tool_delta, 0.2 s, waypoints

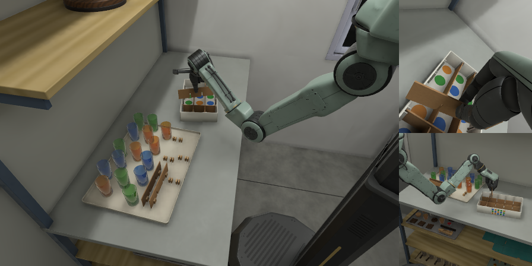R -9 671 1015, 3 100 7, 2 -8 100, 0, tips 20 48 148, 22 65 150, 8 54 76, -13 51 67. Base. Camera 817, 1 69 72, 100 -1 0

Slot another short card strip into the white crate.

R484539517500498519500t501509497i502492497m500500500r500500500 B500500500
